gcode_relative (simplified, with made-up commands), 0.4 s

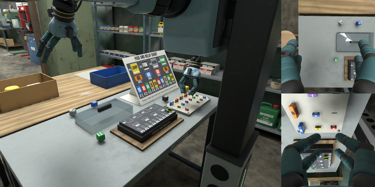R 211 -263 113, -2 38 -92, -100 -1 2, 27, tips 18 -22 131, 19 22 131, -19 21 131, -19 -21 131. L 436 294 368, 45 0 -89, 0 -100 0, 112, tips 19 66 131, 19 -66 131, -19 -66 131, -19 66 131. Base. Camera -220 600 491, 62 -69 -38, -74 -67 0

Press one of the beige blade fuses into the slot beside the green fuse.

T1 G91 G1 X-13.6 Y-86.6 Z-6.5 A-0.2 B-0.8 C0.0 S26.8
